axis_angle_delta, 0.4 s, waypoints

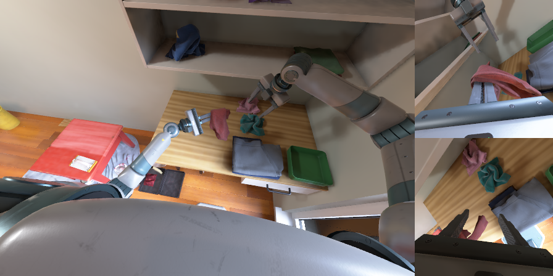R 643 -140 1141, 24 20 -95, -69 -65 -31, 85. L 616 38 1097, 60 -80 -5, -61 -42 -68, 4. Base. Head 10 58. Camera 124 11 1643, 52 9 -85, 17 -98 0

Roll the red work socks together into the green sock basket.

right position: 0.0 0.0 0.0
left position: 0.0 0.1 0.0; rotation: -0.58 0.81 0.00 2.3; gripper: 0.0
base: 0.0 0.0 0.0
